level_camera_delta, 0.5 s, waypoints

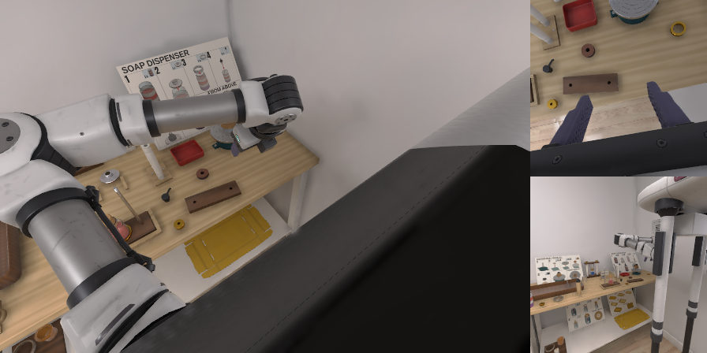R -41 426 458, -30 85 43, 82 0 57, 70. Base. Head -36 50. Camera 652, 0 77 64, 100 0 0

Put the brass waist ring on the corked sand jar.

R540509682502532501499 B500500500
